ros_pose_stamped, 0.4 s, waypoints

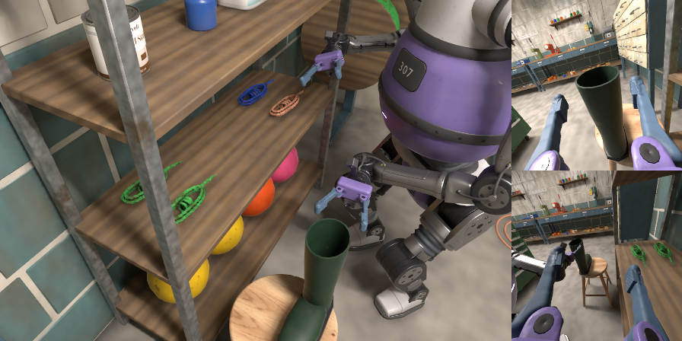R 311 -199 866, 62 78 -7, 70 -59 -41, 100. L 419 225 729, 70 72 4, 72 -70 -1, 100. Camera 774 748 1422, -19 -71 -67, -96 27 0
right_pose: {position: {x: 0.3111, y: -0.1992, z: 0.8664}, orientation: {x: -0.710, y: -0.175, z: -0.539, w: 0.419}}
right_gripper: {position: 0.1000}
left_pose: {position: {x: 0.4191, y: 0.2249, z: 0.7292}, orientation: {x: -0.640, y: -0.268, z: -0.662, w: 0.284}}
left_gripper: {position: 0.1000}

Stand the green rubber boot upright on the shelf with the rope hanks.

right_pose: {position: {x: 0.3111, y: -0.1990, z: 0.7665}, orientation: {x: -0.710, y: -0.175, z: -0.539, w: 0.418}}
left_pose: {position: {x: 0.4192, y: 0.2247, z: 0.6291}, orientation: {x: -0.640, y: -0.268, z: -0.662, w: 0.283}}
